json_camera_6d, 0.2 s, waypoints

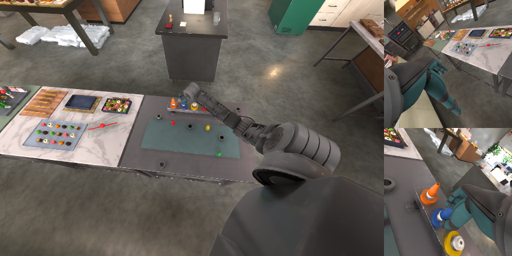R -58 -188 922, 1 47 88, -46 -78 42, 38, tips 15 20 125, 23 73 125, 6 74 125, -10 41 65. L -487 284 280, 0 47 88, 86 44 -24, 96, tips 15 12 123, 21 -106 124, 4 -106 125, -12 -107 122. Base. Head -60 62. Camera 818, 0 -47 -88
{"right": {"position": [-0.058, -0.188, 0.922], "rotation": [-0.889, 0.406, -0.211, -0.458, -0.783, 0.421], "gripper": 0.038, "thumb": [0.015, 0.020, 0.125], "index": [0.023, 0.073, 0.125], "middle": [0.006, 0.074, 0.125], "ring": [-0.010, 0.041, 0.065]}, "left": {"position": [-0.487, 0.284, 0.280], "rotation": [0.504, -0.762, 0.407, 0.864, 0.445, -0.237], "gripper": 0.096, "thumb": [0.015, 0.012, 0.123], "index": [0.021, -0.106, 0.124], "middle": [0.004, -0.106, 0.125], "ring": [-0.012, -0.107, 0.122]}, "base": [0.000, 0.000, 0.000], "head": [-1.042, 1.080]}

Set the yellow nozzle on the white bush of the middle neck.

{"right": {"position": [-0.059, -0.190, 0.918], "rotation": [-0.889, 0.406, -0.211, -0.458, -0.783, 0.420], "gripper": 0.038, "thumb": [0.015, 0.020, 0.125], "index": [0.024, 0.074, 0.125], "middle": [0.006, 0.074, 0.125], "ring": [-0.010, 0.040, 0.066]}, "left": {"position": [-0.487, 0.285, 0.280], "rotation": [0.504, -0.762, 0.407, 0.864, 0.444, -0.237], "gripper": 0.096, "thumb": [0.015, 0.012, 0.123], "index": [0.021, -0.106, 0.124], "middle": [0.004, -0.106, 0.125], "ring": [-0.012, -0.107, 0.122]}, "base": [0.000, 0.000, 0.000], "head": [-1.041, 1.080]}
